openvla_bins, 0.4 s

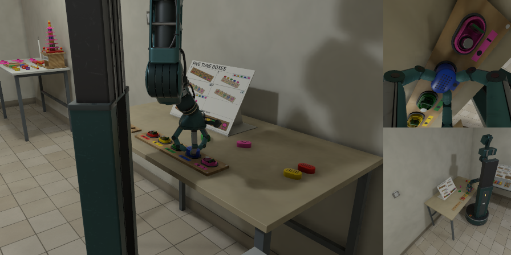R -2 90 1200, -4 96 27, -78 14 -61, 40, tips 0 -32 136, 23 13 136, -23 13 136. Base. Camera 495, 0 -95 -32

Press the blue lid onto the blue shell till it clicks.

128 128 128 128 128 128 84 128 121 134 137 133 132 119 133 132 128 128 128
